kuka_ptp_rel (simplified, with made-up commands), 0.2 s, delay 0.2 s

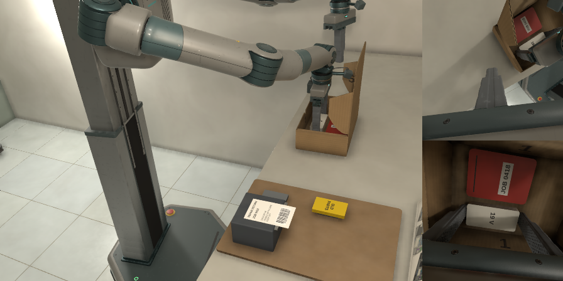R joints 69 -8 -97 57 -106 74 -104, 611 153 18, 0 2 -100, -13 -99 -2, 107. L joints 60 44 -53 92 72 -98 7, 661 313 194, 6 -12 -99, -52 -85 7, 0. Torso joints 862. Base. Camera 678 -1174 843, -29 78 -55, 96 28 -10

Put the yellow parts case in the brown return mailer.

R: PTP_REL {A1 2.38, A2 1.07, A3 0.95, A4 3.62, A5 1.13, A6 2.21, A7 1.82}
